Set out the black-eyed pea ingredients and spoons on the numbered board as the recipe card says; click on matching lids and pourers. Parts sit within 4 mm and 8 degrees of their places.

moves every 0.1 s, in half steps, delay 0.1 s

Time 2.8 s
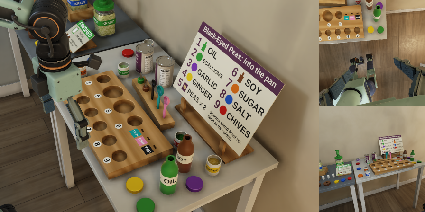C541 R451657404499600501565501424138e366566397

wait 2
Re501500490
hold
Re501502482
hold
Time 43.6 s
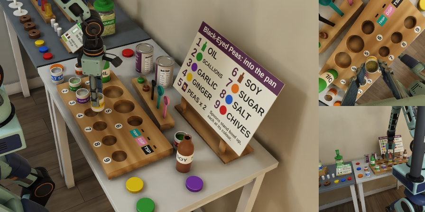C541 R452711499500600500490500400045e401572479

R480502503
R494500500
hold
hold
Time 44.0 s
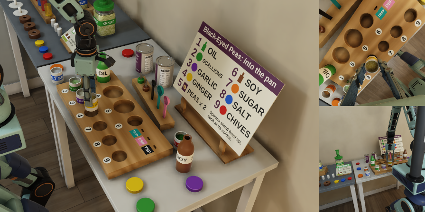C541 R449711499500600500490500400045e400572479

hold
R499518501
R496536501
R496536501
R497522500501500499500
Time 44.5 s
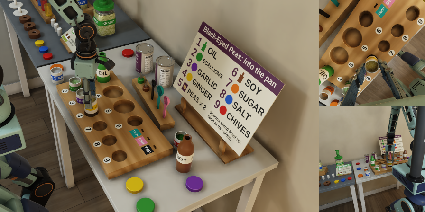C541 R449717499499600499490499401045e403574483

R500516500
R500516500e507510515
R500514500
R500508500
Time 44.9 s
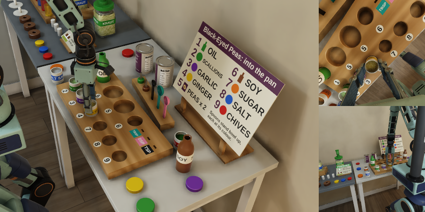C541 R449720499500600500490500401045e405575486

R500504500
R500504500500500500515
hold
hold
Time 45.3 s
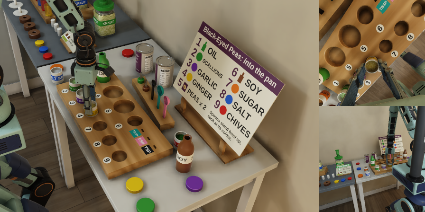C541 R449721499500600500490500400054e405576486

hold
hold
hold
R500482500
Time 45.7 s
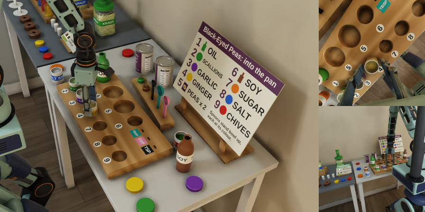C541 R449721499500600500490500400060e405576486

R501462501
R506448508
R512444520500500500531
R525452544499498501500
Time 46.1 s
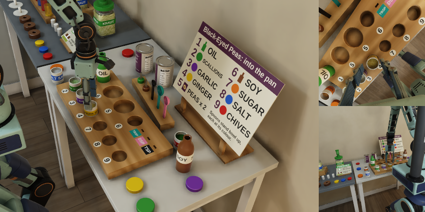C541 R450711501500600501490501400063e399572480

R538466565
R545476580500498500500
R548480586500496500500
R548480586
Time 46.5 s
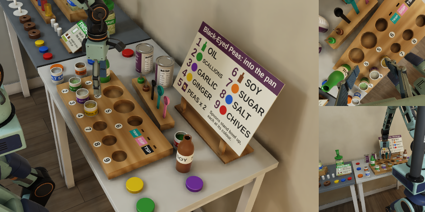C541 R459705517500600500492500400091e401575488

R551482589501498499500
R551486589501498499500
R552490590
R553494591501498499500
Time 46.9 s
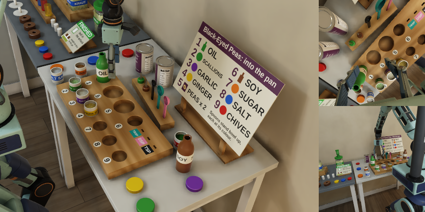C541 R472701540500600499494499400091e407583500

R551496589501496499500
R551494589e533556552
R553494588503498500500e536560549
R552496587503496500500
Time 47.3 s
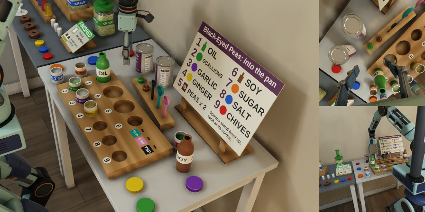C541 R482701557499600499496499400091e415596511

R550494586
R548494583
R543496573503498497500
R532496553
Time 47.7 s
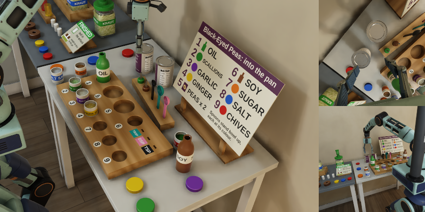C541 R492700576500600499498499400091e426613519

R522496535
R512498517
hold
hold
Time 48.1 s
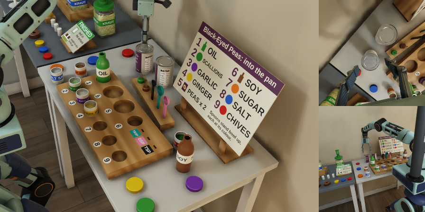C541 R494700579500600500498500400091e430620520

R499498501
hold
hold
hold
R500512506
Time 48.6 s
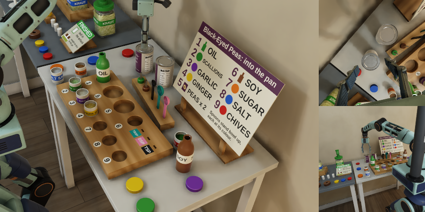C541 R494699579500600500498500400091e430619520

R500526511
R500532508
R500530503
R500530500
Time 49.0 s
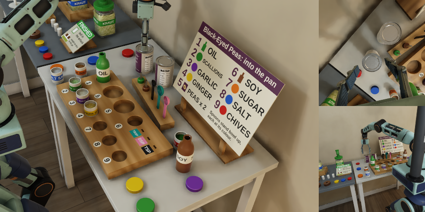C541 R494705581500600500498500400091e430623521

R500532500
R501534501
R500532500500500500476
R500522500
